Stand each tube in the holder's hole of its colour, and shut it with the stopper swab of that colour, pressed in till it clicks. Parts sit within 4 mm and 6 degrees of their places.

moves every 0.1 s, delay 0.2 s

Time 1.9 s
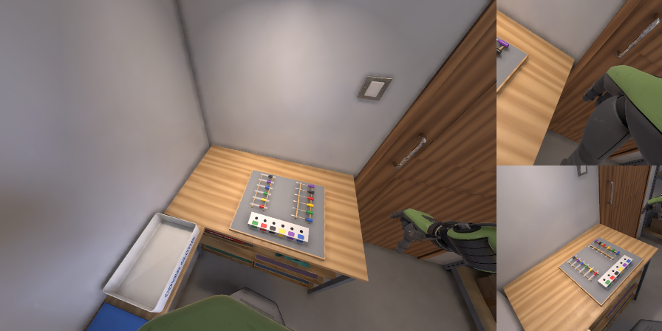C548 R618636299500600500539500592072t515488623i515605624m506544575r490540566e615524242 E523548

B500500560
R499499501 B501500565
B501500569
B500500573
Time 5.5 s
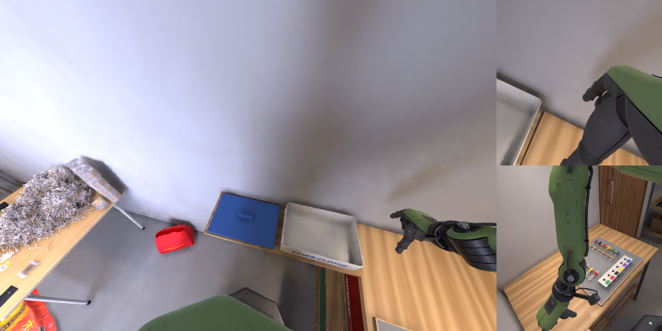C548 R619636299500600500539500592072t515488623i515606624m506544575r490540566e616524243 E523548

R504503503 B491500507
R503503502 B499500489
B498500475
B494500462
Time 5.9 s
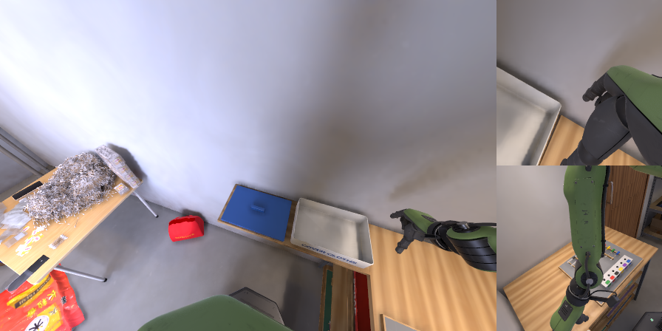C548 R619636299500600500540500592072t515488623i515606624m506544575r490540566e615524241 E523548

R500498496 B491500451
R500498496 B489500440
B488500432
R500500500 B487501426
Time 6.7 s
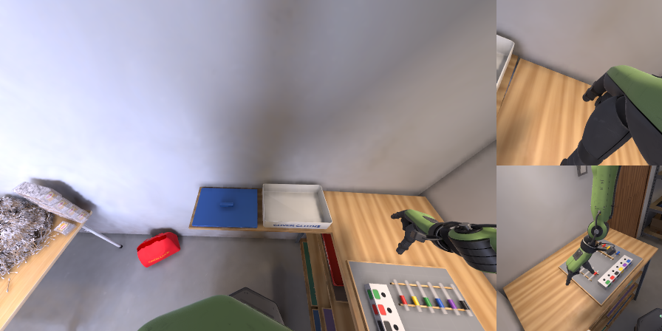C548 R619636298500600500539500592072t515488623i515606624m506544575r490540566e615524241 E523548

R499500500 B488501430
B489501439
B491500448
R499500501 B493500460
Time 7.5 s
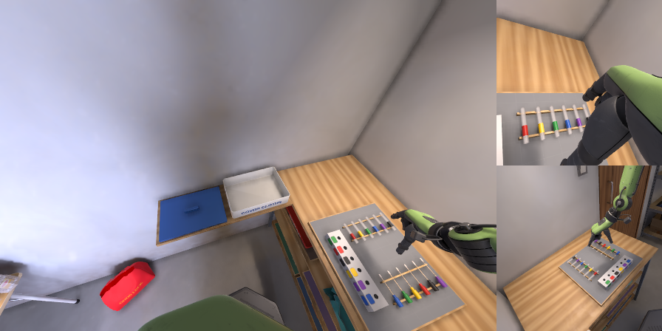C548 R619636299500600500539500592072t515488623i515606624m506544575r490540566e615524242 E523548

hold
hold
hold
hold
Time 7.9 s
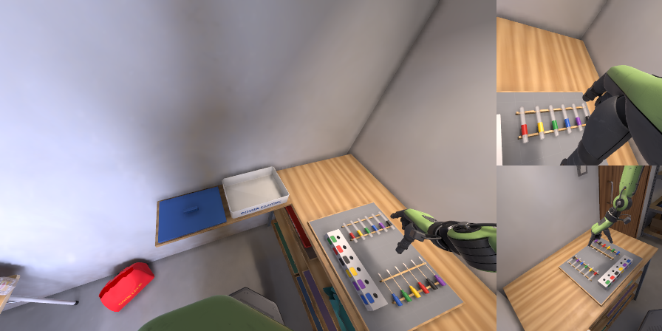C548 R619636299500600500540500592072t515488623i515606624m506544575r490540566e615524241 E523548

R500505500e500505500
R500510500e500510500
R500512500e500512500
R500508501e500508500
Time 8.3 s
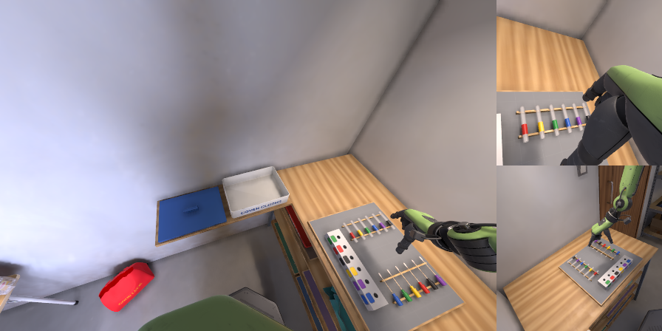C548 R619636299500600500539500592072t515488623i515606624m506544575r490540566e615523241 E523548

Re500503500
R499499500
hold
hold
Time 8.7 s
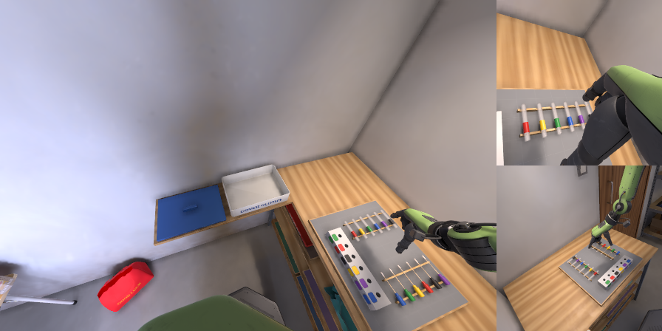C548 R619636299500600500539500592072t515488623i515606624m506544575r490540566e615524241 E523548

hold
E489499
E465498
E433497
E400496
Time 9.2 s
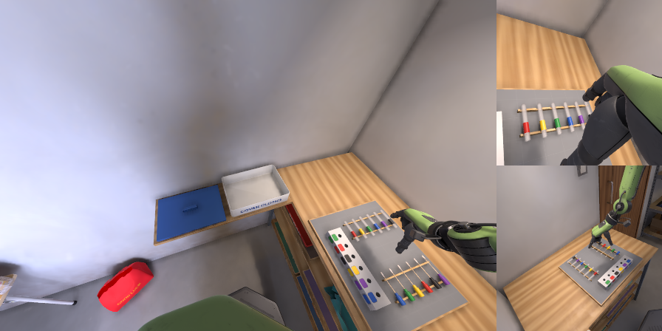C548 R617636301500600500538500593072t515488623i515606624m506544575r490540566e615524243 E522547

E372494
E353493
E344492
E347493
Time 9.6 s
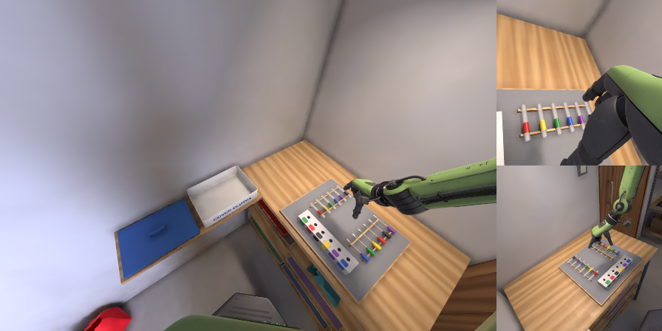C547 R586636336500600500505500600072t515488623i515606624m506544575r490540566e603524281 E503547

E361493
E385495
E417496
hold
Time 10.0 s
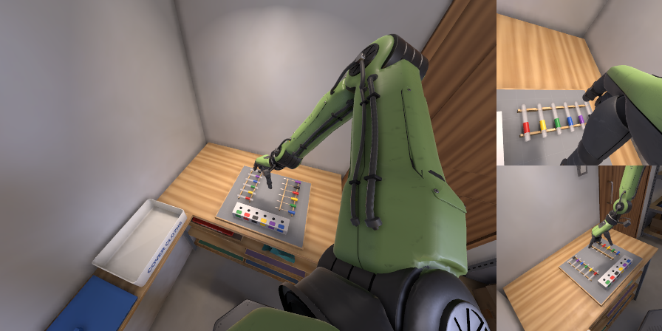C545 R504637367500600500444500583072t515488623i515606624m506544575r490540566e551525333 E466545

hold
hold
hold
hold
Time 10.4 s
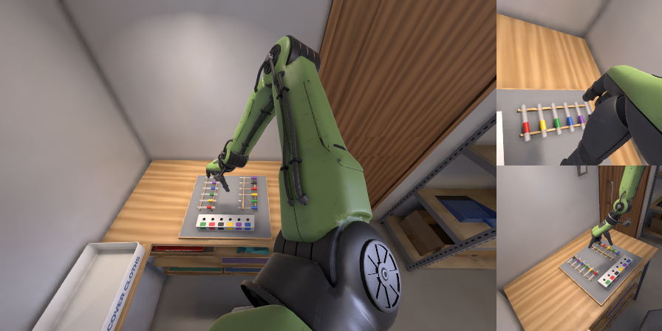C544 R465637363500600500423500564072t515488623i515606624m506544575r490540566e519525343 E449544

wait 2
R504499501499501502500t500505501i500495501
R510497501497503504500t500512501i500489501
R517496502496505508500t500512501i500488501
R521497503495507511500t500513500i500486500
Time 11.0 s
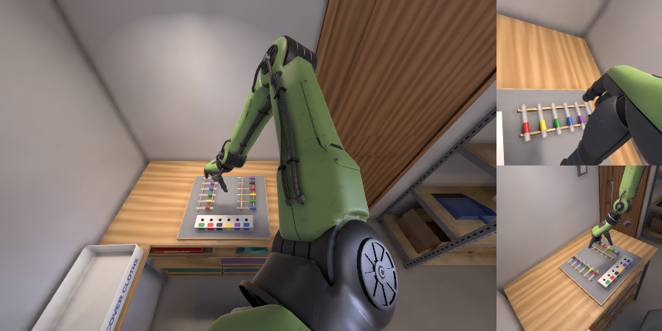C544 R465637363498600499423499564067t515491624i515602625m506544575r490540566e524526344 E449544

R523498504494509515500t500512500i500487500
R522500504495511518500t500513500i500487500
R519504504496512519500t500513500i500487500
R515507504498513520500t500511500i500488500
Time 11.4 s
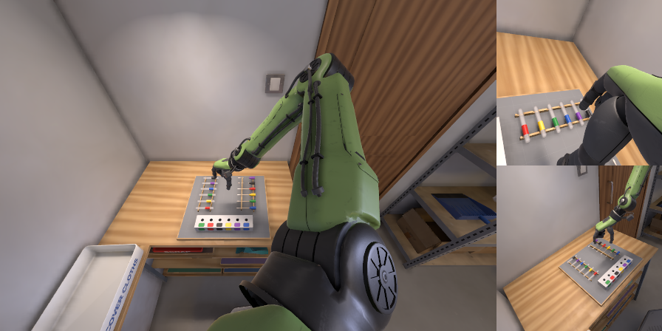C544 R473636364479598493432491573041t515508624i515584625m506544575r490540566e553540341 E449544

R510511505499515519500t500509500i500488500
R505515506499516518500t500509500i500493500
R500519507500517516500t500509500
R495523509501518514500t500501499i500497499
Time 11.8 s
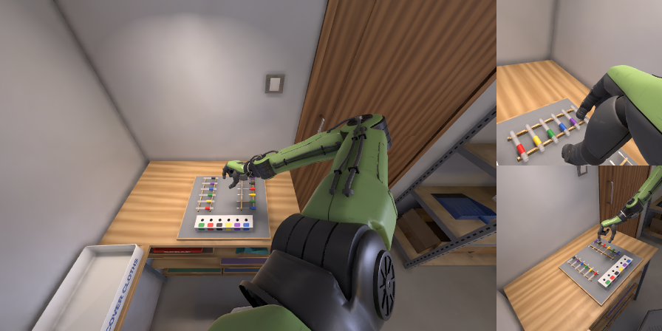C544 R477638366455589496449478583022t515520624i516571625m506544575r490540566e572564332 E449544

R489528510500519510500t501512497i502484496m500500498r500500498
R483532511499519506500t500503499i500497499m500500499r500500499
R477535512497518500500t501515496i501489496m500500498r500500498
R474536513495515496500t499497501i498507502m500500501r500500501
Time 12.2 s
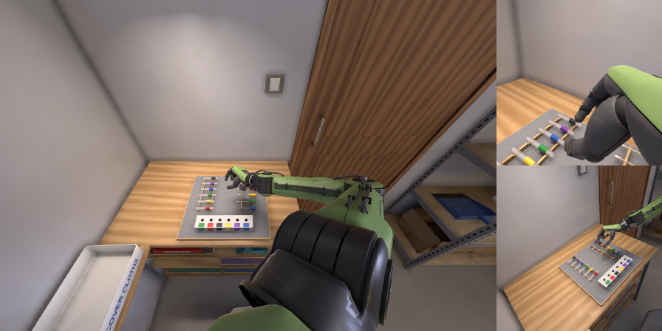C544 R474649371439578512480470593006t516530623i517559623m506544573r490540565e571609308 E449544

R473535513494512492500t500503500i500497500m501500500r500500501
R474533513492509489500t499492503i498508503m500500501
R476529511492506488500t500495502m500500501
R480524509492503489500i499505501
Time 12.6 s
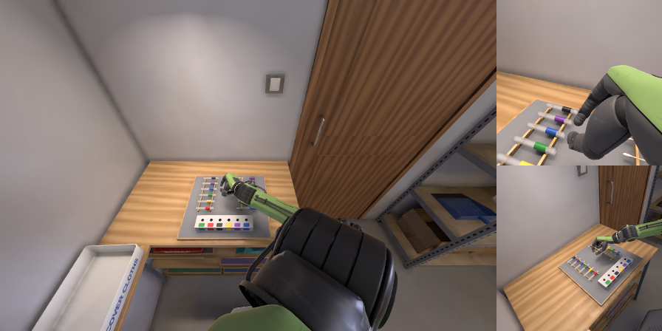C544 R464664377448583518498478597002t515534623i516559624m507544573r490540565e547629299 E449544

R487516506494502491500
R492510504496501494500
R497505502498500497500
hold
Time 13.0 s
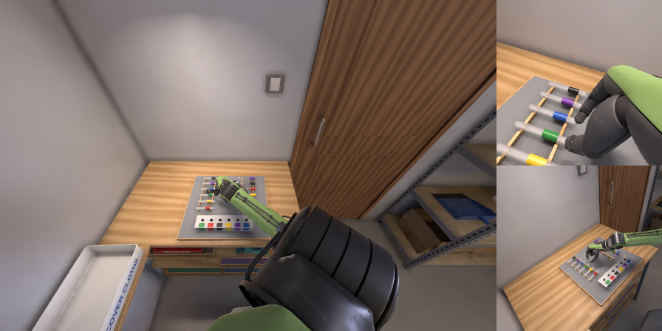C544 R457673379461591511500488599010t515529625i515564625m506544574r490540566e532632301 E449544

hold
R500499500
R499499500
R495500500499500500500
R489502500498500500500
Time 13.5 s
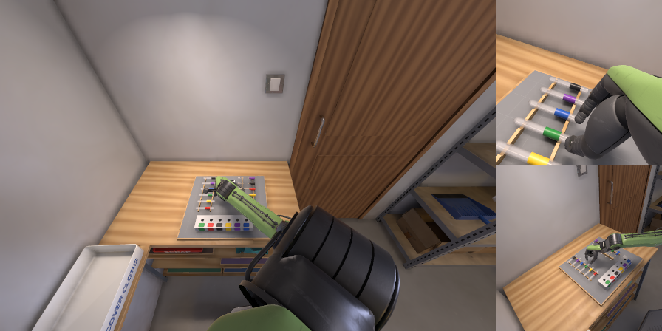C544 R457674380462592510500489599010t515528625i515564625m506544574r490540566e531632301 E449544

R482505500497500500500
R479507500495501500500
R480510501495501500500
R484513501496501500500
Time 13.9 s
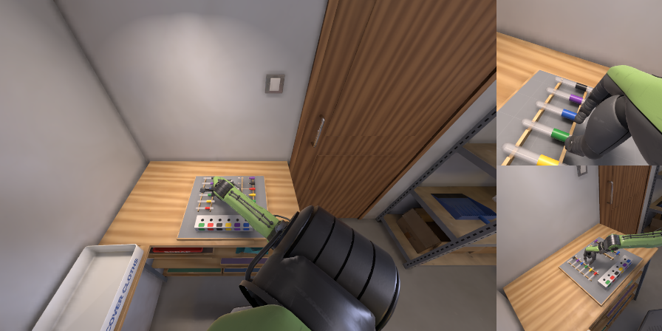C544 R453675380462592507500492600010t515528625i515564625m506544574r490540566e526632301 E449544

R491513500497500500500
R497510500
R500505500
hold
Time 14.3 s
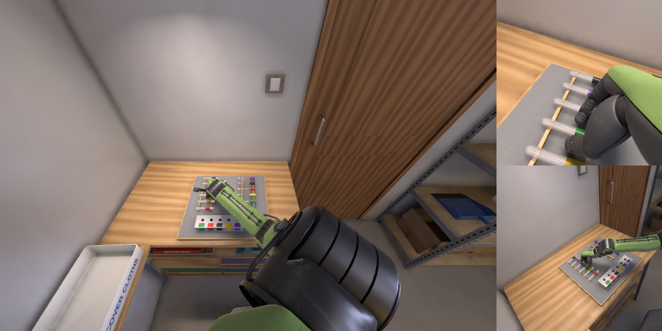C544 R446681380463593502501498600010t515528625i515564625m506544574r490540566e517632302 E449544

hold
R500500500t500507500i501496501
hold
Rt500506500i501495500
Rt500506500i501493500
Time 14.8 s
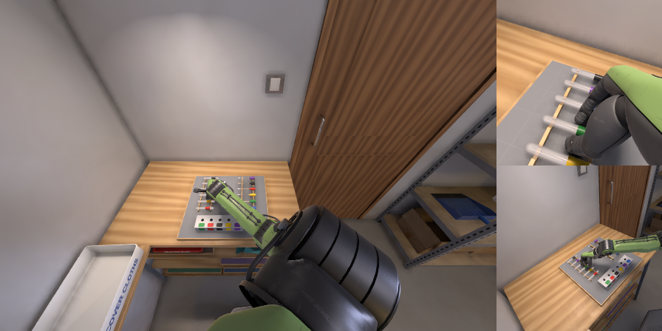C544 R446681380462593502500499600009t515530625i515564625m506544574r490540566e517632302 E449544

Rt500502499i500496499
Rt500503499m500500499
R500497500m500500498r500500499
R500492500r500500498
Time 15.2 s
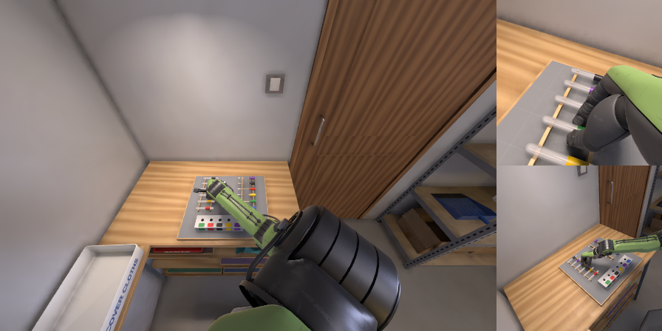C544 R446681380462593502500498600002t515535625i516559626m506544574r490540566e517632302 E449544

R500486498502498499500m500500498
R499483494505493497500
R499482489509486494500
R498483485513480491500
